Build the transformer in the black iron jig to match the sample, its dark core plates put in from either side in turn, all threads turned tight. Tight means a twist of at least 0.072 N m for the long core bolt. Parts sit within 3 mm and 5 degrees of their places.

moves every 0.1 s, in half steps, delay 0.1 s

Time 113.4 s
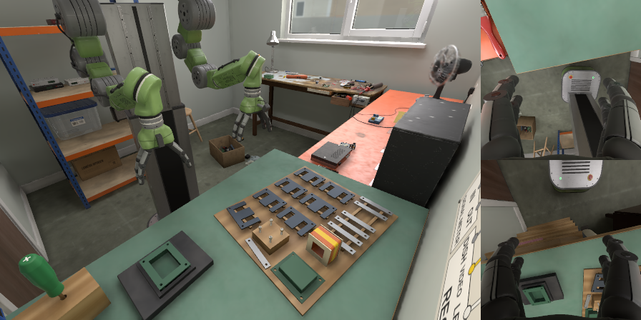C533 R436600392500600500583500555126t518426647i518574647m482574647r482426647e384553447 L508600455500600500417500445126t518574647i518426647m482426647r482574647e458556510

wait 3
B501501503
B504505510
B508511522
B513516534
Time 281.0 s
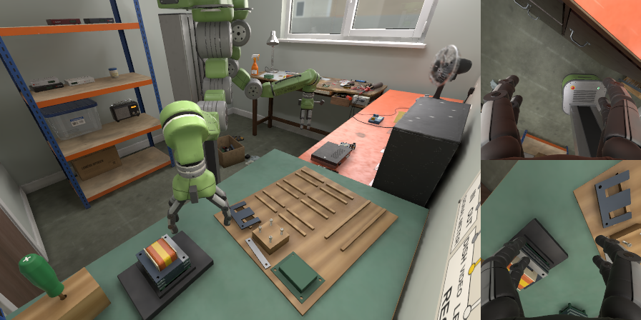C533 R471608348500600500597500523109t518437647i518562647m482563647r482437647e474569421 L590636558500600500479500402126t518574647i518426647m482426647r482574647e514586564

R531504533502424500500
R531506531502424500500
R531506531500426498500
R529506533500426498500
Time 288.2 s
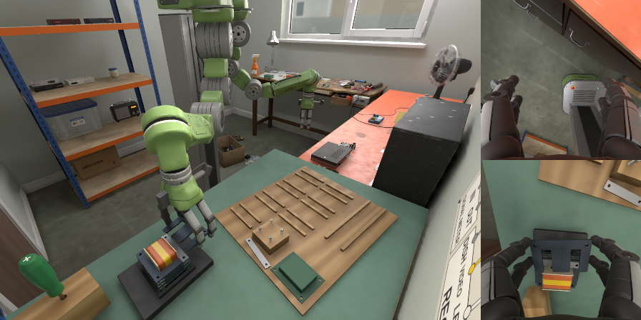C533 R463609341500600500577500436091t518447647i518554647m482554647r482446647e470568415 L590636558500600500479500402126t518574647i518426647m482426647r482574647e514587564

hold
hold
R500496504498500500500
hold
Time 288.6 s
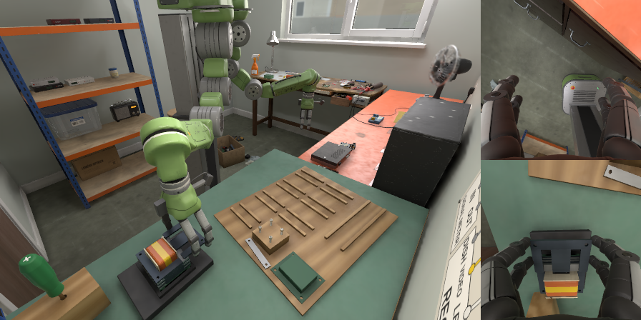C533 R463613340500600501572500431091t518447647i518554647m482554647r482446647e470571414 L590636558500600500479500402126t518574647i518426647m482426647r482574647e514587564

hold
R496502500
R492504497498498502500
R488502495
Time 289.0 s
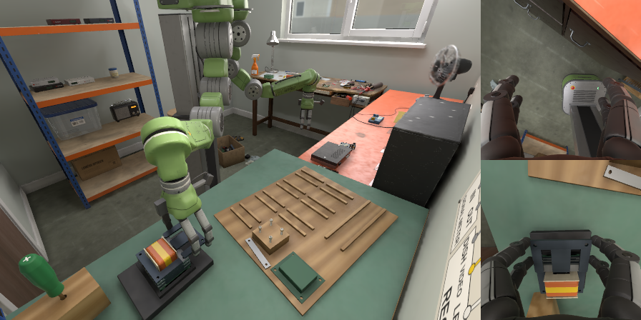C533 R463613340500600500572500431091t518447647i518554647m482554647r482446647e470571414 L590636558500600500479500402126t518574647i518426647m482426647r482574647e514587564

R487500491
R483496486
R479496484
R485496489
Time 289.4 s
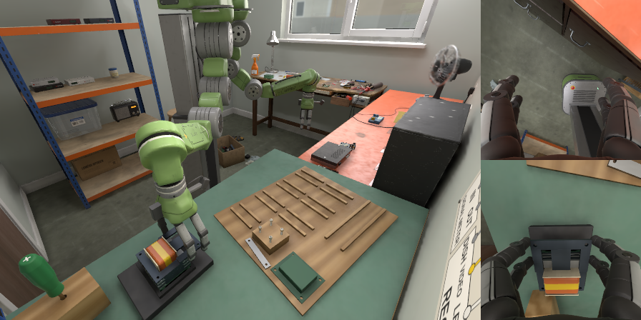C533 R459614337500600499573500431091t518447647i518554647m482554647r482446647e468570411 L590636558500600500479500402126t518574647i518426647m482426647r482574647e514587564

hold
hold
hold
Rm500505499r500495499
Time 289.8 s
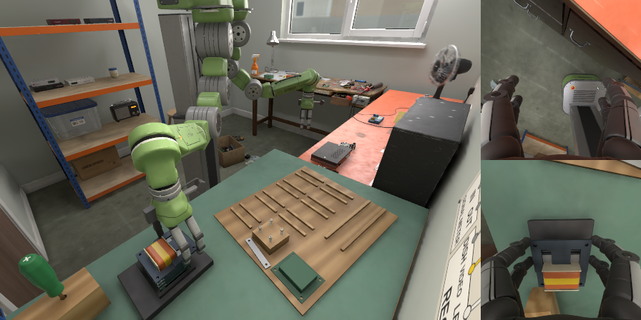C533 R458614336500600499573500431091t518447647i518554647m482554647r482446647e468570411 L590636558500600500479500402126t518574647i518426647m482426647r482574647e514587564

hold
Rm500506499r500494499
Rt500508501m500503500r500497500
hold
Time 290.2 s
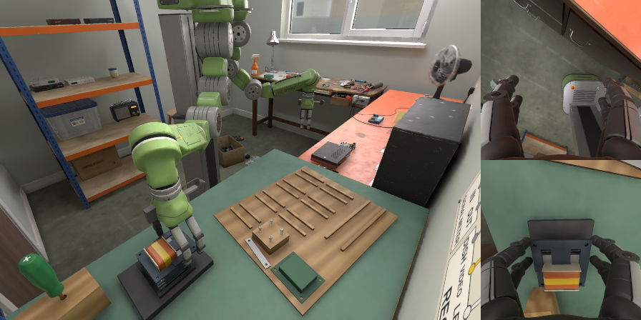C533 R458614336500600499573500431091t518447647i518554647m482558646r482442646e468570411 L590636558500600500479500402126t518574647i518426647m482426647r482574647e514587564

hold
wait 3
R492498495
R485498489
R481498486
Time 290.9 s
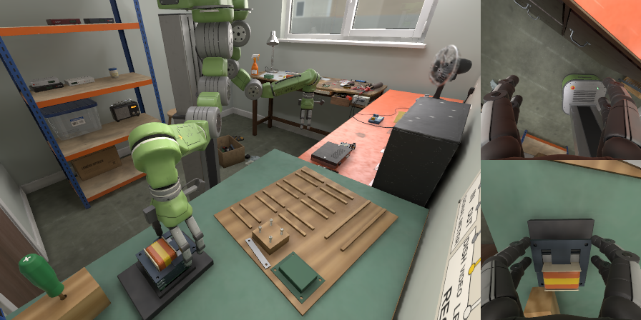C533 R458614336500600499573500431091t518447647i518554647m482559646r482440646e468570411 L590636558500600500479500402126t518574647i518426647m482426647r482574647e514587564

R483498486
R483498486
R485498489
R491498493
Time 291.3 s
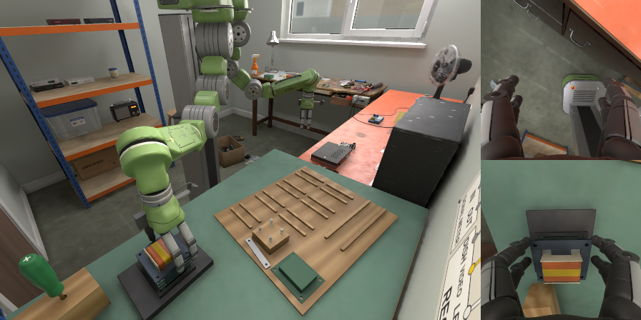C533 R454614332500600500573500431091t518447647i518554647m482559646r482440646e466567407 L590636558500600500479500402126t518574647i518426647m482426647r482574647e514587564

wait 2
Rt500506500i500491500
Rt500502500i500497500
Rt500499500i500501500m500501500r500499500
Rt500499500i500501500m500502500r500498500
Rt500498500i500502500m500503500r500497500
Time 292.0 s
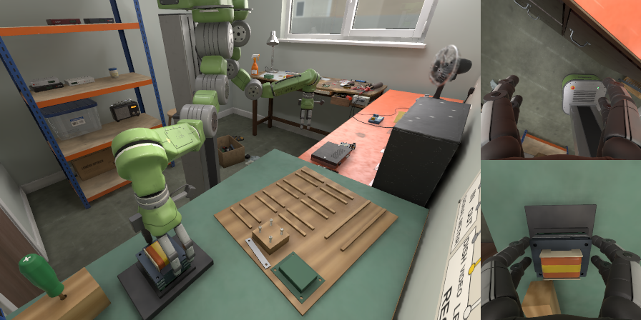C533 R453614331500600499573500431095t519445647i518556647m482561646r482439646e466567406 L590636558500600500479500402126t518574647i518426647m482426647r482574647e514587564

Rt500498500i500502500m500503500r500497500
Rt500494500i500506500m500504500r500496500
Rt500494500i500506500m500501500r500499500
hold
hold
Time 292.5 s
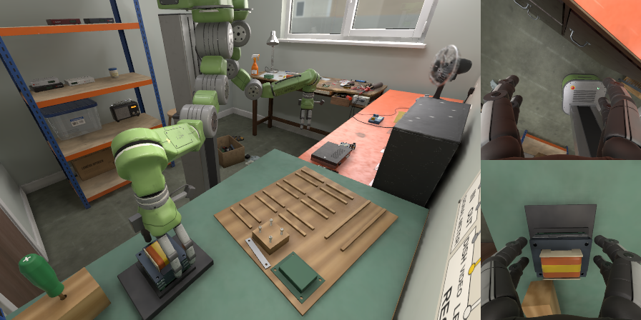C533 R453614331500600499573500431107t519438647i518562647m482563646r482436646e466567406 L590636558500600500479500402126t518574647i518426647m482426647r482574647e514587564

R498494502t500499499
R498476502
R498456502
R500450504
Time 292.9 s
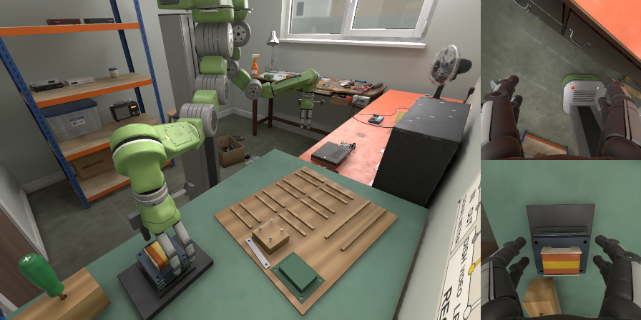C533 R453609331500600499573500431109t519437646i518562647m482563646r482437646e466565406 L590636558500600500479500402126t518574647i518426647m482426647r482574647e514587564

R500456504
R498472502
hold
R498498502
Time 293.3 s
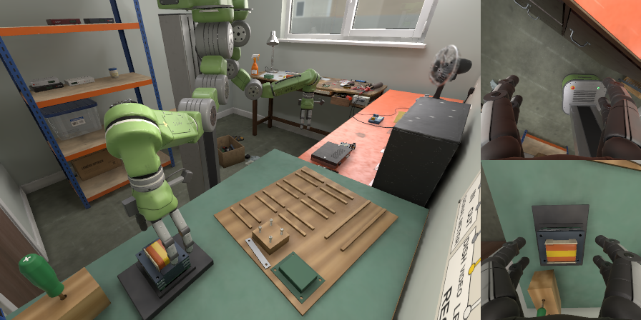C533 R453603331500600499573500431109t519437646i518562647m482563646r482437646e465562405 L590636559500600500479500402126t518574647i518426647m482426647r482574647e514587564

hold
Rt500497500i500504499m500503500r500498500
Rt500492500i500509499m500508500r500492500
Rt500492501i500511500m500510500r500490500
hold
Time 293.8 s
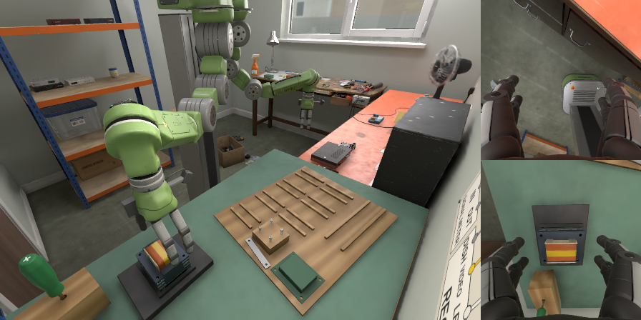C533 R453603331500600499573500431117t519434646i518566646m482567646r482433646e465562405 L590636558500600500479500402126t518574647i518426647m482426647r482574647e514587564

Rt500496500
hold
hold
hold
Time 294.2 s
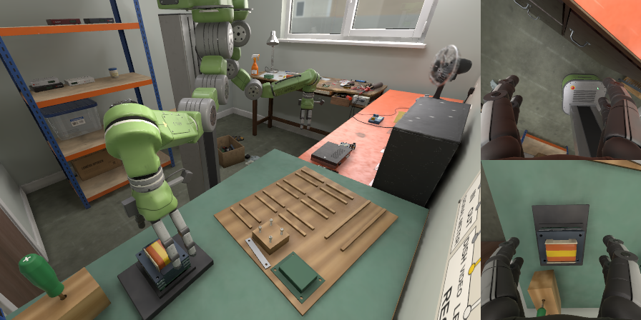C533 R453603331500600499573500431126t519426647i518574647m482574646r482426646e465562405 L590636558500600500479500402126t518574647i518426647m482426647r482574647e514587564

hold
R502476502t500503500i500497500m500496500r500504500
R512460505500504500500t500509500i500492500m500491500r500509500
R545482508500512500500t500512500i500489500m500488500r500512500
R579518513502518500500t500511500i500489500m500489500r500510500
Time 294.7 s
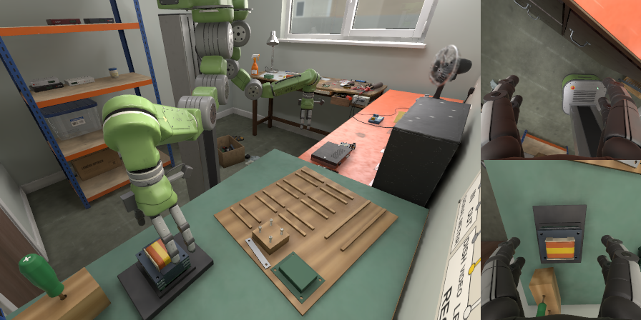C533 R454599331500600499572500430124t519430647i518570647m482569647r482431647e466559405 L590636558500600500479500402126t518574647i518426647m482426647r482574647e514587564

R601536515502520500500i500496500m500495500r500505500
R607542516500522498500t500498500i500496500m500497500r500503500
R607542516500524498500t500498500m500499500
R605542517500524498500t500501500
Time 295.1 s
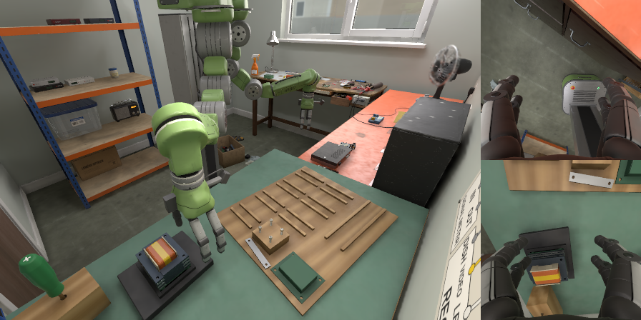C533 R474606333499600500561500421105t519440647i518561647m482559647r482440647e475566407 L590636558500600500479500402126t518574647i518426647m482426647r482574647e514587564

R599538517500522498500t500501500i500498500m500497500r500503500
R587538516500520498500t500505501i500492501m500491501r500509501
R561534510498514498500t500502500i500499500m500498500r500502500
R532532507498506498500i500502500m500503500r500497500
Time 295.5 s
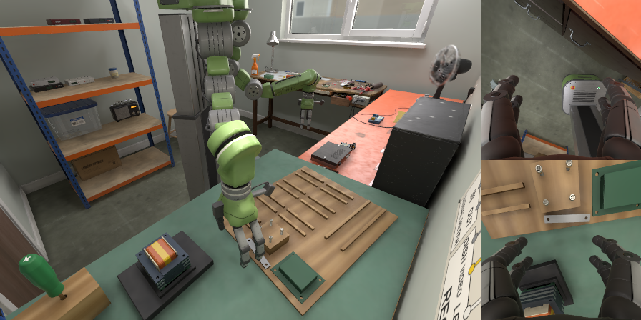C533 R496615336500600500546500411100t519441647i518556647m482556647r482444647e485573410 L590636558500600500479500402126t518574647i518426647m482426647r482574647e514587564

R512518503500502498500t500499499i500504499
hold
hold
hold
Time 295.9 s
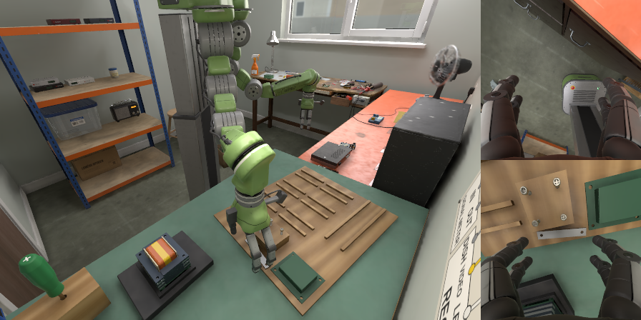C533 R501619337500600500544500410100t519442647i518558647m482558647r482442647e487575410 L590636558500600500479500402126t518574647i518426647m482426647r482574647e514587564

R498478502
R498466500
R498490500
R498524500
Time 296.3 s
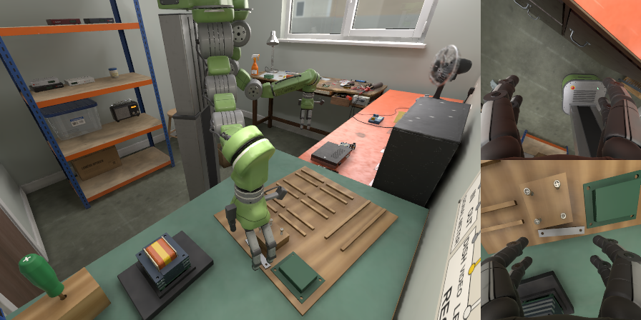C533 R501616337501600500544500410101t519441646i518558647m482558647r482442647e487573410 L590636558500600500479500402126t518574647i518426647m482426647r482574647e514587564

R498524500
hold
R500498502498500500500
hold
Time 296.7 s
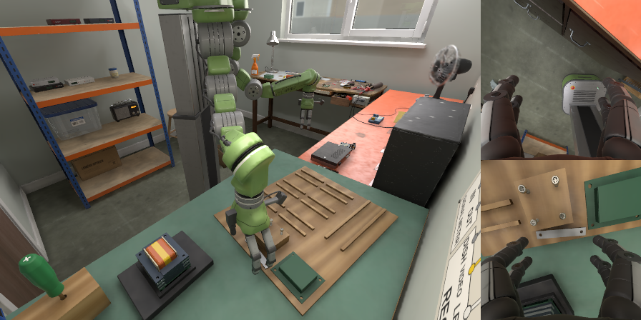C533 R501620336501600501544500410101t519441646i518558647m482558647r482442647e486575410 L590636558500600500479500402126t518574647i518426647m482426647r482574647e514587564

hold
R498512502
R498528502
R498530502
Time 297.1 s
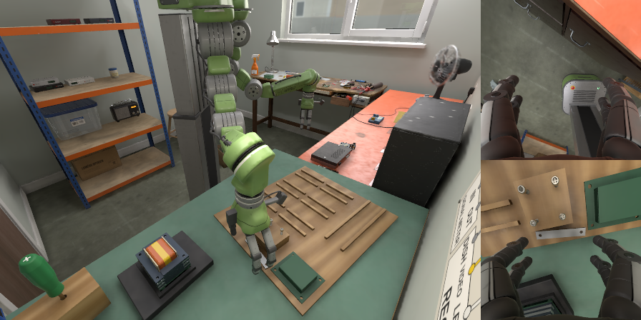C533 R501622336500600500544500410101t519441646i518558647m482558647r482442647e486576411 L590636559500600500479500402126t518574647i518426647m482426647r482574647e514587564

R498522502
R498514502
R498508502
R498504504
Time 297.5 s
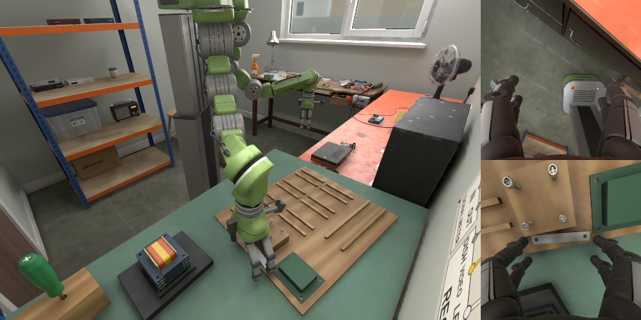C533 R501626336500600500544500410101t519441646i518558647m482558647r482442647e486577411 L590636558500600500479500402126t518574647i518426647m482426647r482574647e514587564

hold
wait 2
Rt500506500i500495500m500496500r500505500
hold
Rt500504500i500495500m500496500
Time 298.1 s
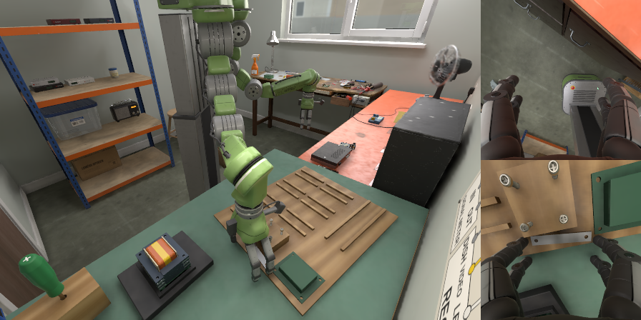C533 R500627336501600500544500410099t519443646i518558646m482558647r482443647e486577411 L590636558500600500479500402126t518574647i518426647m482426647r482574647e514587564

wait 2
Rt500501500r500501500
R493498507t500502500i500497500m500499500
R484498519m500498500r500502500
R477498528500498502500t500502500
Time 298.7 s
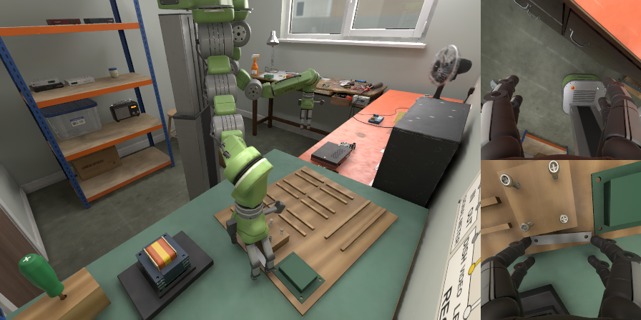C533 R500627337501600500544500410091t519447646i518554646m482554647r482447647e486578412 L590636558500600500479500402126t518574647i518426647m482426647r482574647e514587564

R475498532t500502500m500498500r500502500
R475498532500498500500i500497500
R475500530500498500500
R475500530
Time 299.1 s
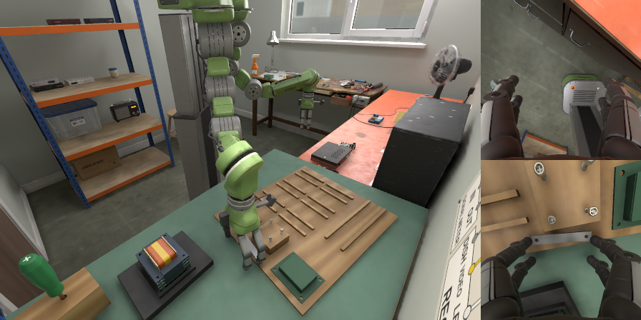C533 R495627343500600499545499411089t519448646i518553646m482552647r482449647e484582417 L590636559500600500479500402126t518574647i518426647m482426647r482574647e514587564

R475500530502498500500i500498501
R475500530502496502500
R475500528
R482500522
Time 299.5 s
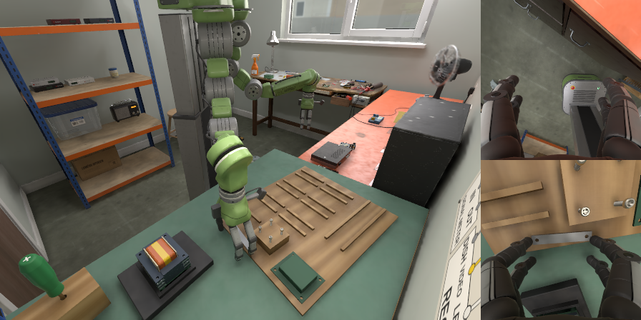C533 R490627349500600499547499412089t519449646i518553646m482552647r482449647e481584423 L590636558500600500479500402126t518574647i518426647m482426647r482574647e514587564

R491500511
hold
hold
hold
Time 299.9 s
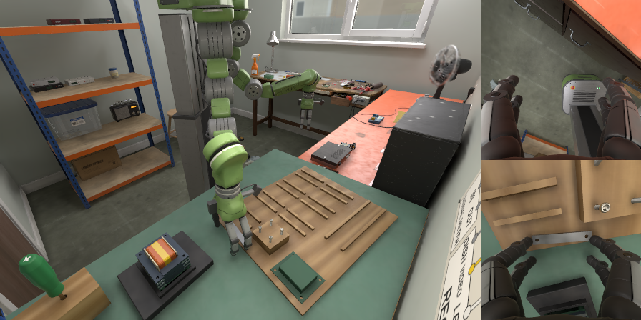C533 R488627351499600499547500412089t519449646i518553646m482552647r482449647e480585425 L590636559500600500479500402126t518574647i518426647m482426647r482574647e514587564

Ri500499500m500501500r500499500
Rt500497500i500502500m500504500r500496500
Rt500494500i500505500m500506500r500493500
Rt500493500i500505500m500506500r500493500
Ri500504500
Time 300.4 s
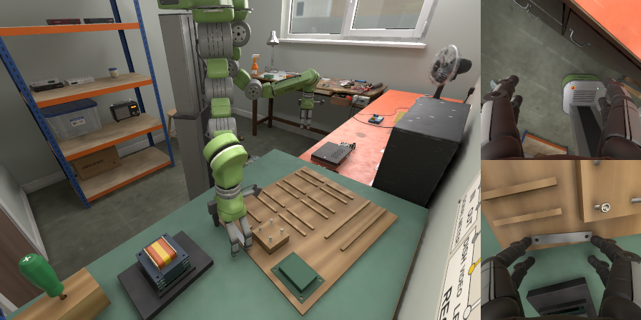C533 R488627351499600500547500412094t519446646i518556646m482555647r482445647e480585425 L590636558500600500479500402126t518574647i518426647m482426647r482574647e514587564

Ri500503500
hold
Ri500502500
R498490502
R498474502i500500501
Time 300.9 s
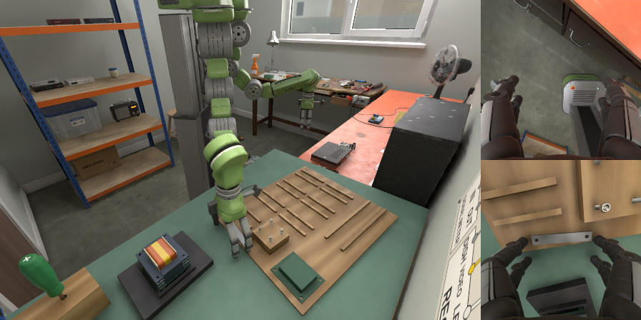C533 R488627351499600500547500412102t519441646i518560647m482558647r482441647e480585425 L590636558500600500479500402126t518574647i518426647m482426647r482574647e514587564

R498472504i500499500
hold
R500496502
hold
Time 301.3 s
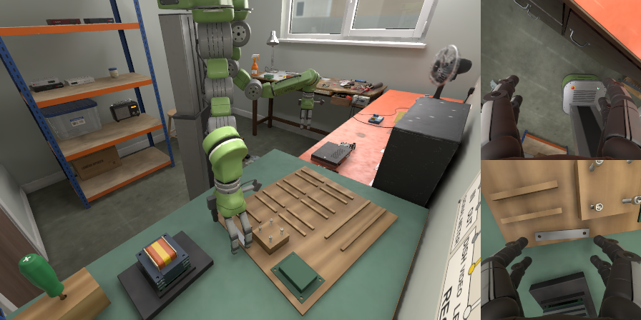C533 R488623351499600500547500412102t519441646i518559647m482559647r482441647e480584425 L590636558500600500479500402126t518574647i518426647m482426647r482574647e514587564

hold
R498474504500498500500t500506500i500495500m500495500r500505500
R497454508500492500500t500511500i500489500m500489500r500511500
R492462521500470498500t500511500i500488500m500489500r500512500
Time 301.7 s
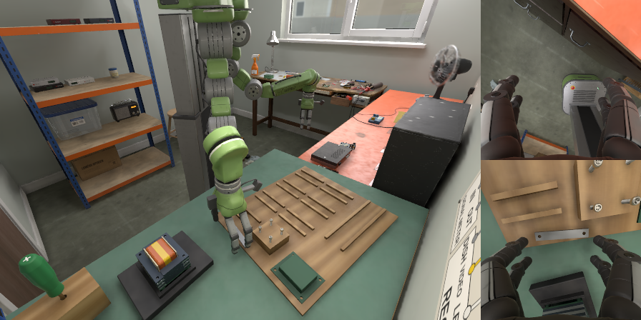C533 R488621351499600500547500412100t519442646i518558647m482558647r482442647e481583424 L590636558500600500479500402126t518574647i518426647m482426647r482574647e514587564

R491482535500446498500t500507500i500488500m500489500r500512500
R493494537502434500500t500504500i500488500m500488500r500512500
R495498532502432500500t500504500i500488500m500488500r500512500
R498500522502430500500t500506500i500488500m500488500r500512500
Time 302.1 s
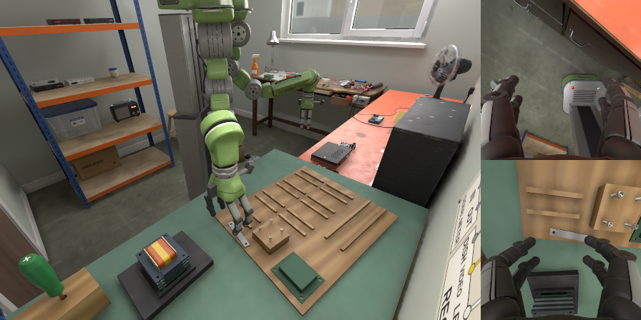C533 R487616357500600500574500433073t519454646i518543647m482543647r482457647e480580429 L590636559500600500479500402126t518574647i518426647m482426647r482574647e514587564

R501500514502430500500t500508500i500488500m500488500r500512500
R505500507500430500500t500510500i500488500m500488500r500512500
R508498501500430500500t500512500i500488500m500488500r500512500
R511498493500430500500t500512500i500488500m500487500r500513500
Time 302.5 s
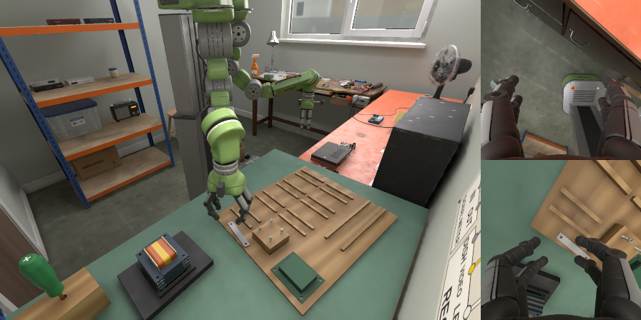C533 R487617360500600500598500479050t519463646i518529647m482529647r482471647e480578433 L590636558500600500479500402126t518574647i518426647m482426647r482574647e514587563

R513498487502430500500t500512500i500489500m500489500r500511500
R518498480502434498500t500512500i500495500m500494500r500506500
R518500474500440498500t500511500i500496500m500496500r500504500
R514510479498456500500t500501500i500496499m500495499r500504499
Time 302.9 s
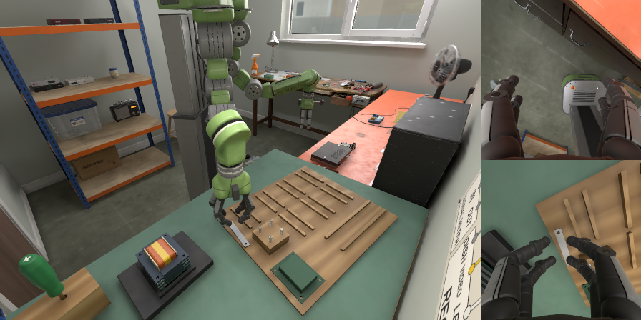C533 R491616356500600501593500536020t519480647i518516647m482516647r482485647e481574428 L590636559500600500479500402126t518574647i518426647m482426647r482574647e514587564

R509518487498474500500t500501500i500498500m500499500r500501500
R502514496498488500500t500502499i500498499m500498499r500502499
Ri500498499m500498499r500502499
Rt500503500i500501500m500501500r500499500e497468506
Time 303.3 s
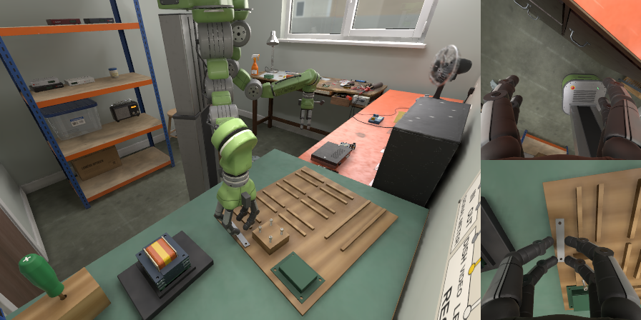C533 R493620353499600501585500552013t519484646i518513646m482513646r482487646e482575427 L590636558500600500479500402126t518574647i518426647m482426647r482574647e514587564

Rt500500501i500498500m500499500r500501500e498468504
R500498502t500499500
Rt500500499
R500500500t500501500i500502500m500502500r500498500
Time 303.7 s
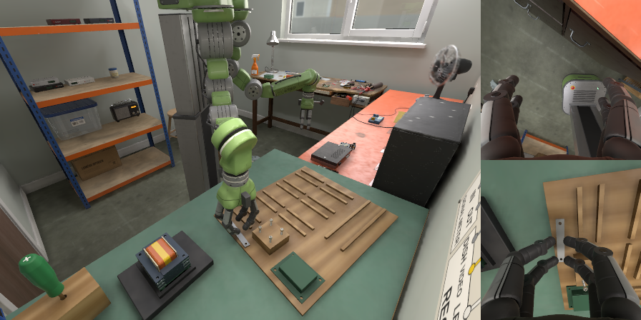C533 R493620353500600500586500552011t519484646i518512646m482512646r482488646e482575427 L590636558500600500479500402126t518574647i518426647m482426647r482574647e514587564

R498514502500500498500i500503501
R498528504t500501501
R498532504
R498526504498502500500
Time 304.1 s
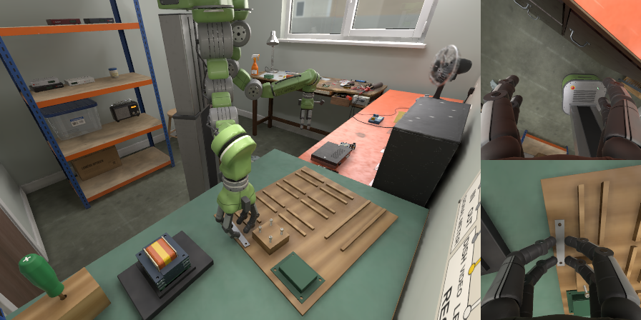C533 R493624353500600501586499552012t519486647i518514647m482514646r482486646e482577428 L590636558500600500479500402126t518574647i518426647m482426647r482574647e514587564

R498518504
R498510502
R500504502
hold
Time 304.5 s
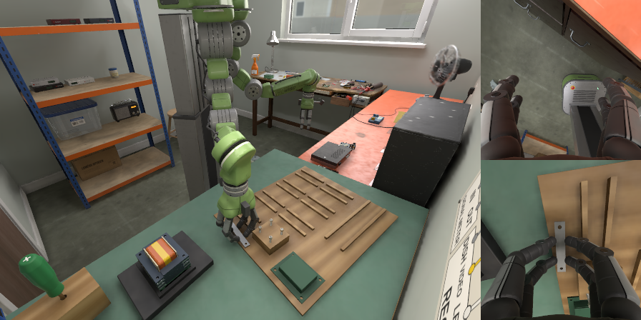C533 R493627353500600500586500551012t519486647i518514647m482514646r482486646e482579428 L590636559500600500479500402126t518574647i518426647m482426647r482574647e514587564

hold
Ri500497500m500498500r500502500
Ri500495500m500496500r500504500
hold
Rt500501500i500499500m500501500r500501500
Rt500505498i500495498m500496498r500505498
Rt500507497i500492496m500493496r500509496
Rm500492497
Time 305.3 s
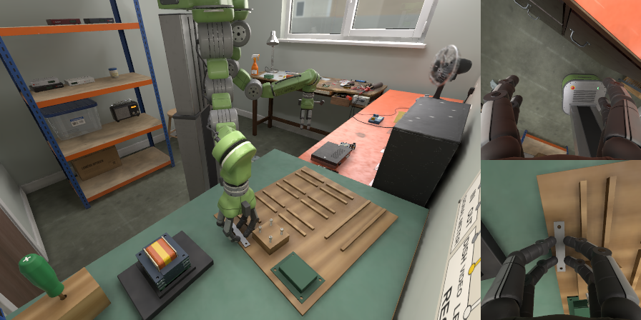C533 R493627353500600500586500551009t519486647i518512647m482512646r482487647e482579428 L590636559500600500479500402126t518574647i518426647m482426647r482574647e514587564

R498494504
R498486504r500505498
R498472502t500501500
R498462504500504500500
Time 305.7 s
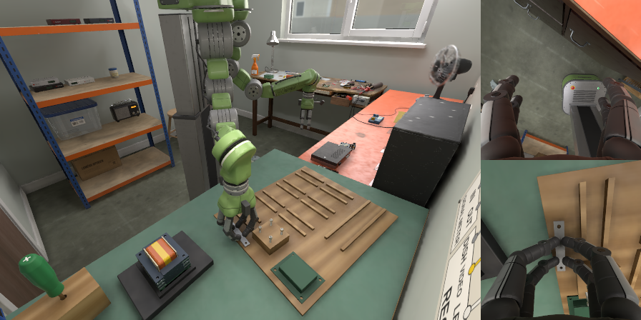C533 R493626354500600500586500551001t519491644i518509645m482509645r482489645e482579429 L590636558500600500479500402126t518574647i518426647m482426647r482574647e514587564

R501470508500520500500
R505484512500536500500
R507496517500546500500
R505500516500548500500
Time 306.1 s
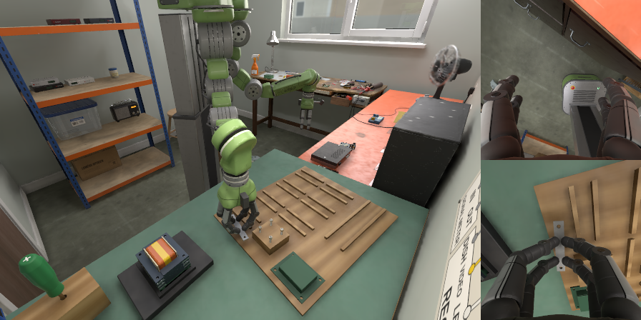C533 R494620355500600500592500538001t519491645i518508645m482509645r482489645e482577429 L590636559500600500479500402126t518574647i518426647m482426647r482574647e514587564

R507500517500550498500
R507498517500550498500
R507498517502550500500
R505498516502548500500
